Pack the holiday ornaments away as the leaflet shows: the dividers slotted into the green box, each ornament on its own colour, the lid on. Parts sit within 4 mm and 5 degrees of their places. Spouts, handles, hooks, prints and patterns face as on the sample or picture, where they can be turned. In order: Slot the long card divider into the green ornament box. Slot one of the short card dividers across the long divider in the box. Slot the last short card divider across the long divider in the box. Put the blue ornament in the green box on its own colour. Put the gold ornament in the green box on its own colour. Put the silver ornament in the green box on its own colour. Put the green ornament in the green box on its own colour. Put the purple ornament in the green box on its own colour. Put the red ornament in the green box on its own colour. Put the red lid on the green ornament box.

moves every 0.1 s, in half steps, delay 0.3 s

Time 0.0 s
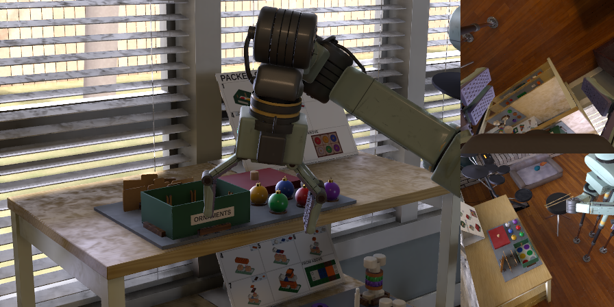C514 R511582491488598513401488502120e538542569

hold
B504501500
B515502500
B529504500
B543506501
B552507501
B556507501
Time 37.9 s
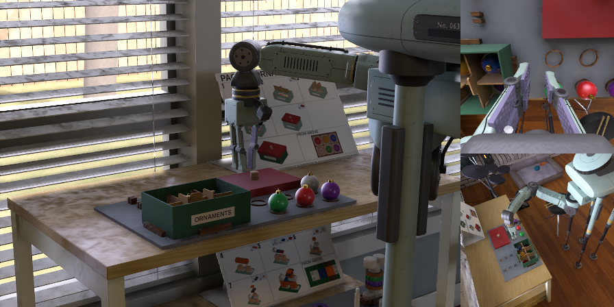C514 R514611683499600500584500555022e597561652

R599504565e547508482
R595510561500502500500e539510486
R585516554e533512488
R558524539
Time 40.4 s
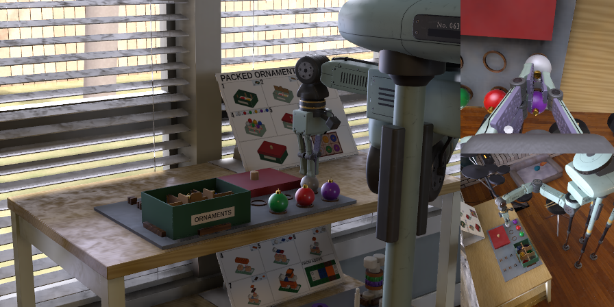C514 R553622708500600500579500561010e618570647

R483414483e484454497
R460424464e480460499
R439440445e478466501
R425470430e478478503
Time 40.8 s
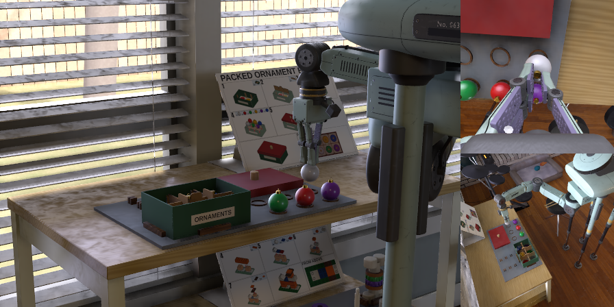C514 R552612708500600500579500561010e617564646

R418488424500502500500e474484507
R416498422e470486509
R414500420498502500500e463488510
R414500418498502500500e457490512
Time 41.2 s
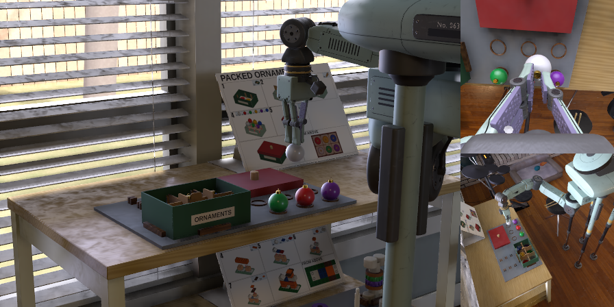C514 R540599696500600501579500561010e613557646

R414500420e451490514
R414500420500502502500e447486511
R414500420e439486511
R416500422498502500500e433488509
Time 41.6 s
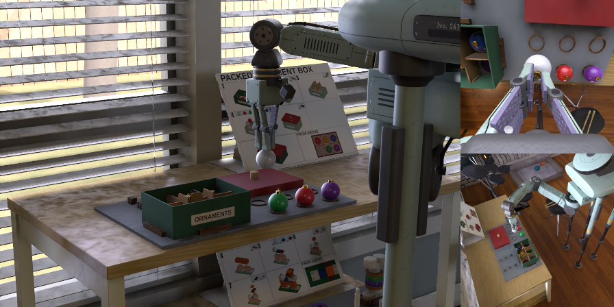C514 R521599679501600501580499560010e605554648

R414500420498502500500e426490508
R414502420e424488504
R414500420500502502500e420486500
R419504426e422490496
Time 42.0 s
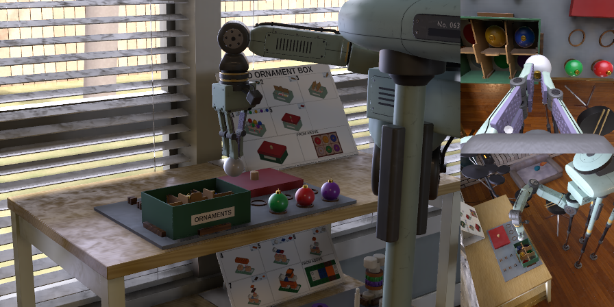C514 R503599661500600500581499559010e591551650

R427506432e424508500
R446512449500502500500e440530507
R467518468
R485514487
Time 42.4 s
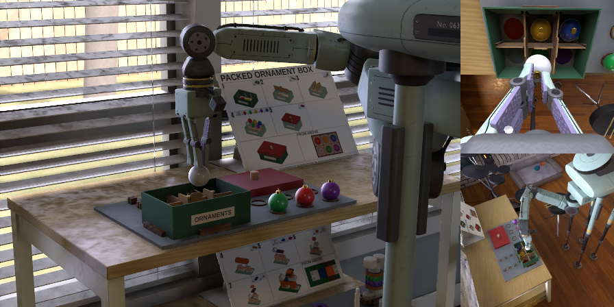C514 R484599643500600500582499558010e574548650

hold
hold
R502500500498500502500
hold
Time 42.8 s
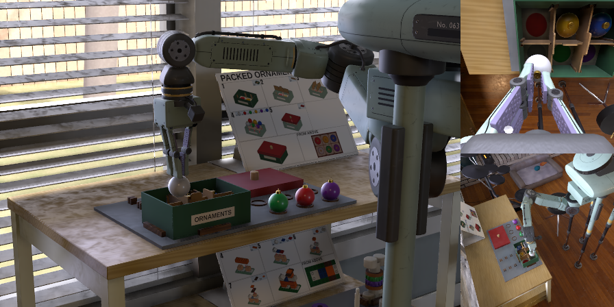C514 R476602635501600501582499557010e564552651

R500504500
R500524500
R500548500500502500500
R500566502
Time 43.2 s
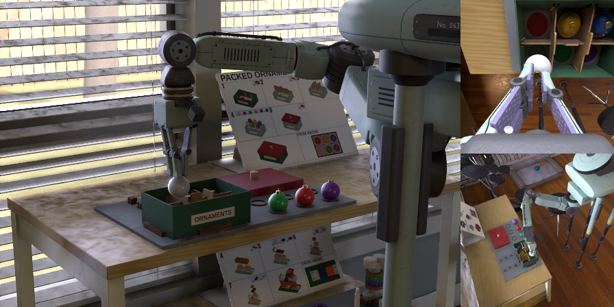C514 R476602635500600500582500557010e564553651

R500570502500502500500e500528508
R500556500500502500500
R500536498
R500518500
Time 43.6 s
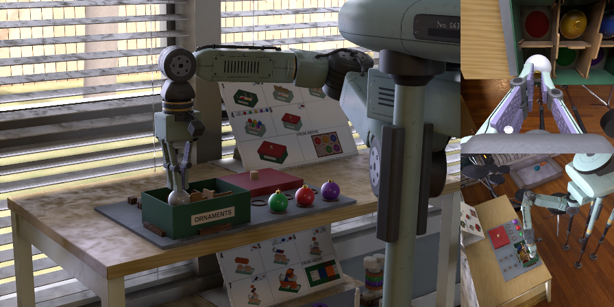C514 R476611635500600500583500556010e565558653

R500508500500500500507
R500502500
hold
hold
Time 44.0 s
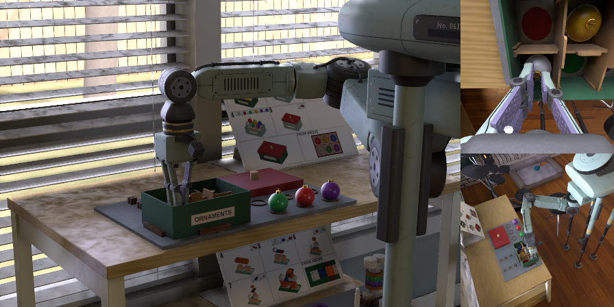C514 R476620635500600500583500555010e565561654

hold
hold
R500474500
R506450504500502500505
R529450519500510500500e532470496
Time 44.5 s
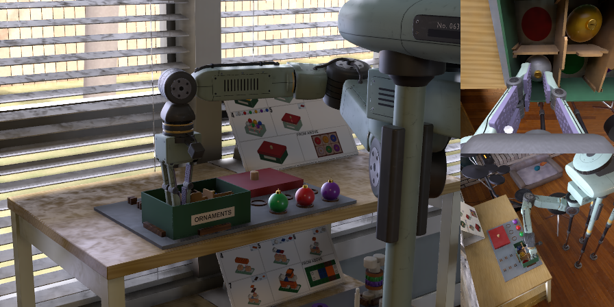C514 R476621635500600500583500555017e564561654

R558464539500516500500
R583480556500522500500
R599496565500528500500e604498497
R603504567500530500500e605500491
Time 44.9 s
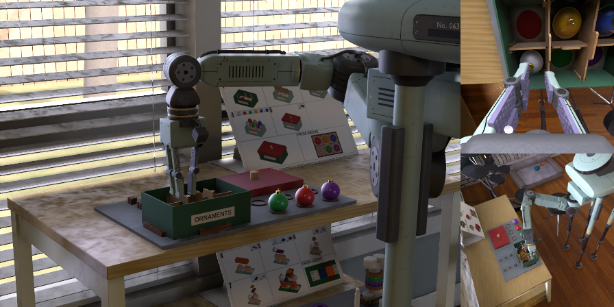C514 R480612638500600500586500551022e567557653

R605504569500530498500e603506487
R601504567500528498500e593508482
R599506567500528498500e589504476
R597510565500528500500e581506474
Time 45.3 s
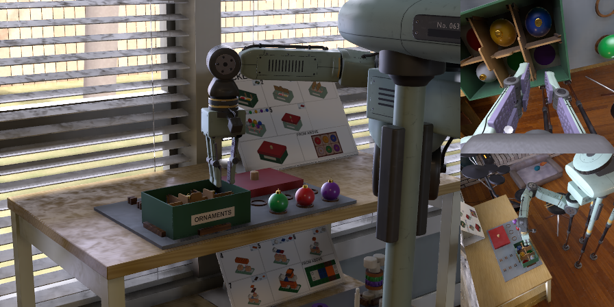C514 R502611653499600500595501532022e589557653

R589516558500524500500e569510475
R562524541500516498500
R535528524500510498500
R514520511
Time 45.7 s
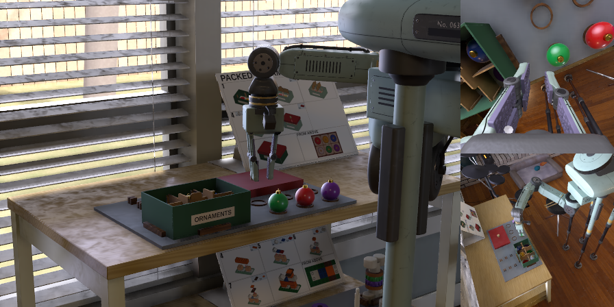C514 R523612667499600500599501512022e609558648

hold
hold
hold
hold
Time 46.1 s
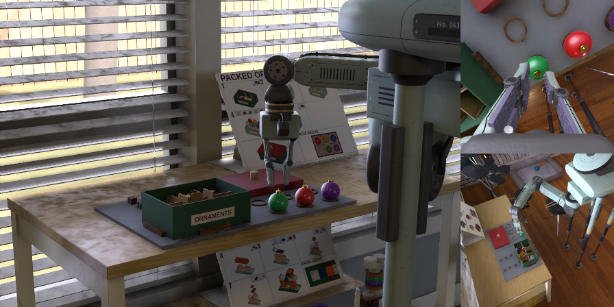C514 R530617672500600499600500505022e617561646

R500510500502496500500
R500520500502492500500
R500522498500492500500
R498520498498494500487
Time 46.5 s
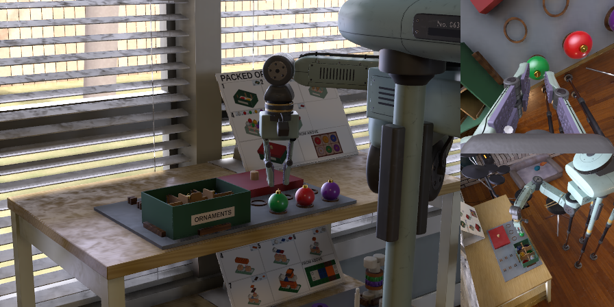C514 R530617672500600500600500506022e616561646

R500512500
R500504500
hold
R500500500
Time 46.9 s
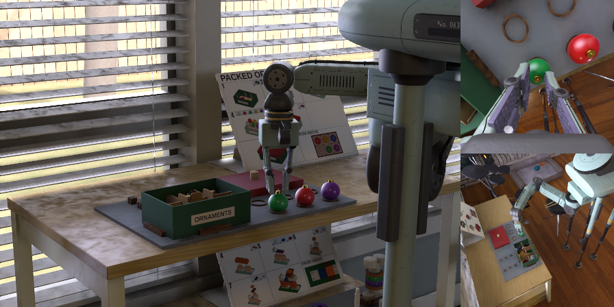C514 R530622672500600500599500511019e617564646

hold
R500500500500500500497
R500500500
hold
hold
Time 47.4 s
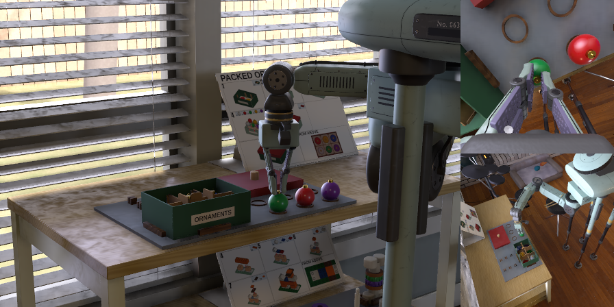C514 R530622672500600500599500511010e617564646

R500474500
R498446500e494468494
R490422494502506500500e486456493
R477412485500518500500e476450495
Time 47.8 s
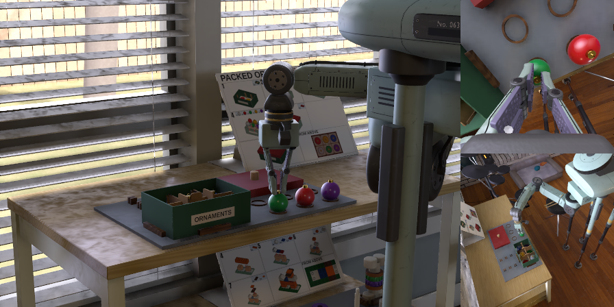C514 R530621672500600500599500511010e617564646

R453422472500536500500e458446500
R432448459500550500500e444448503
R420472450500560500500e433472515
R416490448500564500500e429492521
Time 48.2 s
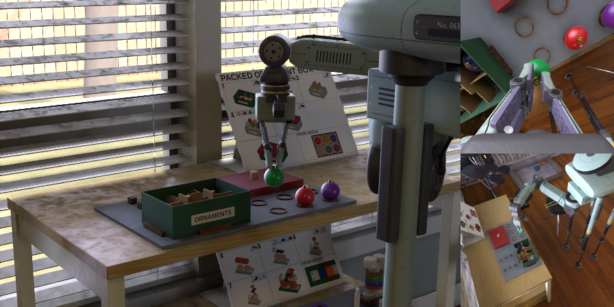C514 R526604670500600500600500501010e614556645

R416498448500564500500e425504522
R418502450500562500500e425506518
R422504450500560502500
R428508454500556502500
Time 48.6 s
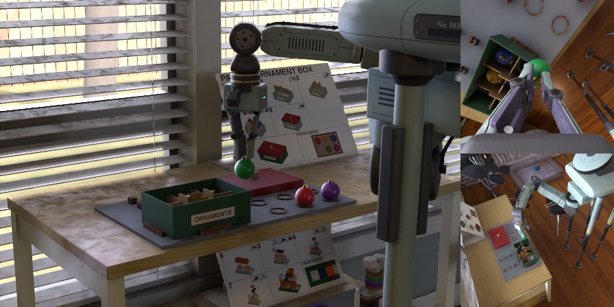C514 R509599658500600501590500457010e600549648

R446514465500544500500
R465518478500528500500e466508506
R484512491500512502500
R496504498
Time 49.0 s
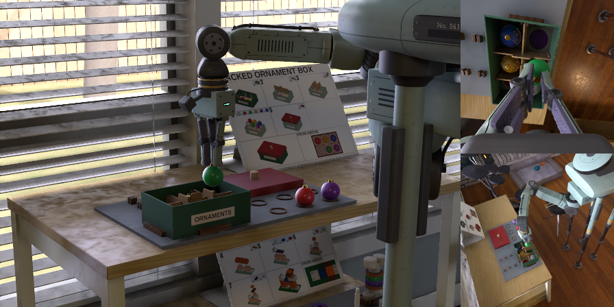C514 R492600648501600501564500423010e584548650

hold
hold
R500526500
R500550500498500500500
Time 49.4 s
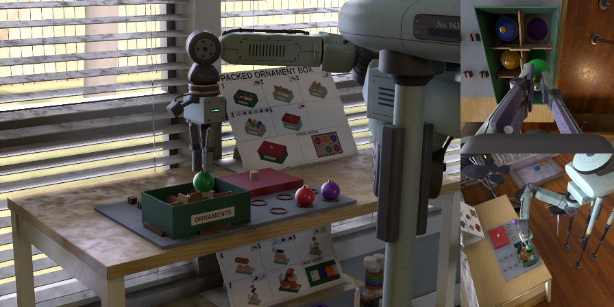C514 R489602646500600501557500418010e579549651

R500566502
R500568500
R500556498
R500538500e502512504
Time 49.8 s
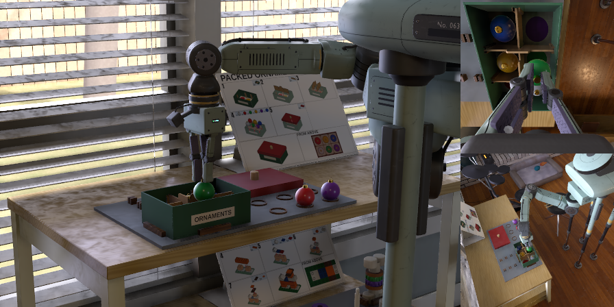C514 R489608646500600500557500418010e579552652

R500518500
R500506500500500500507
hold
hold
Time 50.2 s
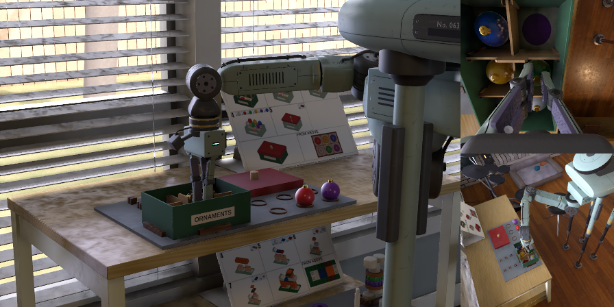C514 R489620646500600500557499418010e579557654

hold
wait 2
R500476500
R506452504500500500505
R529448517502496500500
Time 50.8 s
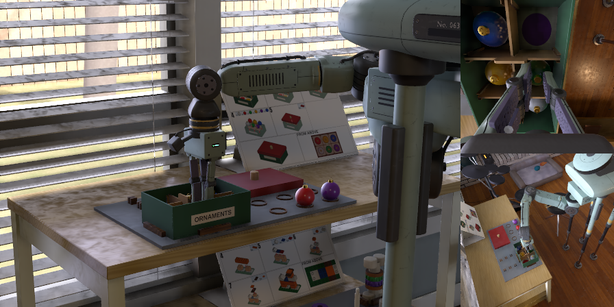C514 R489621646500600499557499418017e579557654

R554460535500492500500
R578480552500488500500e579498490
R593496561500486500500e591506486
R601502565500486500500e593514482
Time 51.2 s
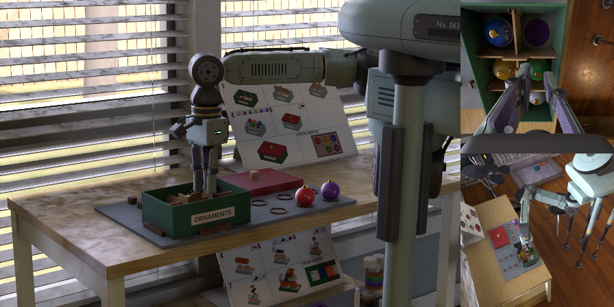C514 R492613648500600500558500419022e582554653

R601502563500486500500e587520480
R599504563500486498500e579520478
R601504565500486498500e573518476
R601504567500486500500e567518473
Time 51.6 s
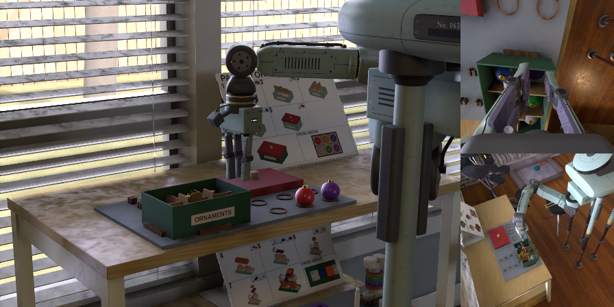C514 R511610660499600500566501425022e601556650

R599502567500484500500e561518473
R599504563500484498500e553516473
R601504565500486498500e549514472
R595510561502486498500e541516476
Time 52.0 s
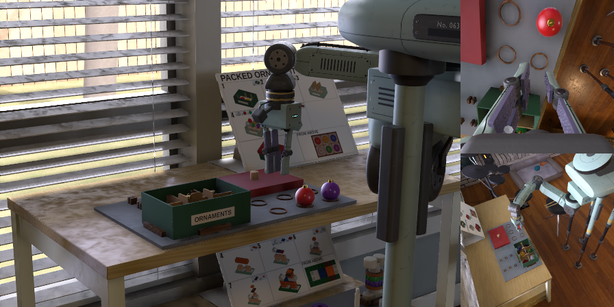C514 R533611675499600500574501432022e618560644

R585516554502488498500e533518482
R558524539500492500500e521518489
R531526522500496500500
R514518509502498498500
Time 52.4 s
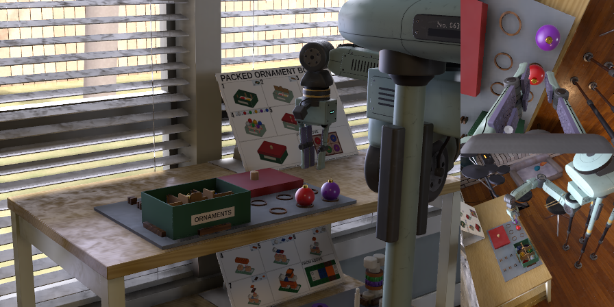C514 R555612689499600500581500441022e629564639

hold
hold
R498500500
hold
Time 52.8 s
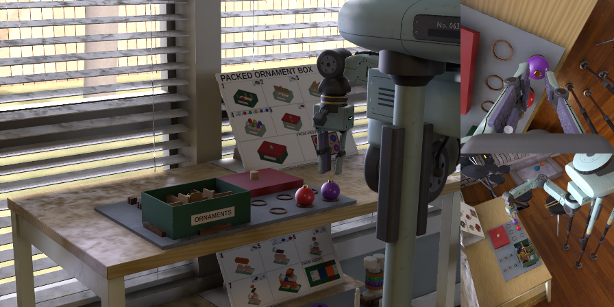C514 R563617695499600500583500445022e632568637

hold
R500510500500502500500
R500520500500506500500
R500524500500506500500
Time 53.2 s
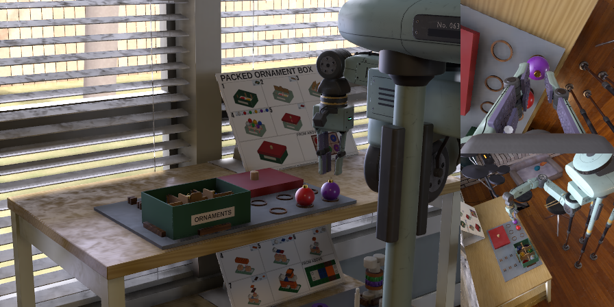C514 R563617695500600500583500445022e632567637

R500520500500506500487
R500512500
hold
hold
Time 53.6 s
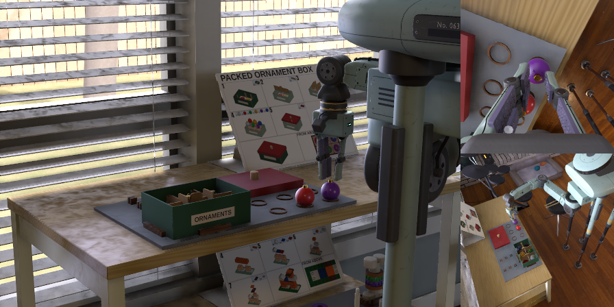C514 R563621695500600500581500442022e633569637

hold
R500474498
R498444498500500500497
R488420493500502500500e486458501
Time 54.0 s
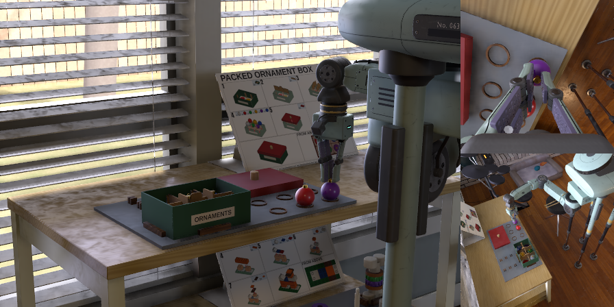C514 R563622695500600500581500441010e633570637

R475412485498504500500e478448503
R448424467500508500500e472452507
R422448452500512500500e463460512
R407474441500514500500e457472520
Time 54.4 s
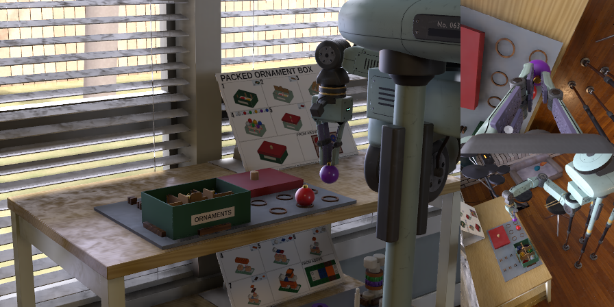C514 R562609694500600500580500440010e631565637

R399492435500516500500e451480524
R395500433498516500500e445480525
R395500435498516500500e437478525
R393500433500516502500e431480525
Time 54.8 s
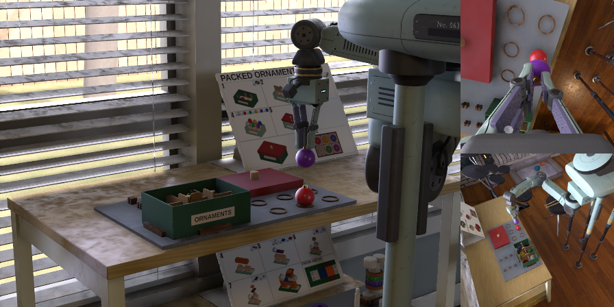C514 R544599682500600501574500433010e624556640

R397500435500516502500e429480521
R401504437500516500500e425480518
R409508442500514500500e427486517
R432514457500510502500e445494511
